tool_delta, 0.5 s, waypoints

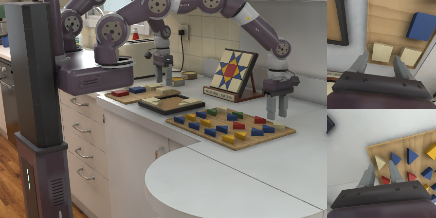R 361 442 1447, 0 100 1, -86 0 -51, 40. L -14 441 2023, 1 100 0, -53 0 85, 70. Base. Camera 499, -1 27 96, 100 4 0

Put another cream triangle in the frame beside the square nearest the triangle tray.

R497499525 L500500500500500500500 B500500500
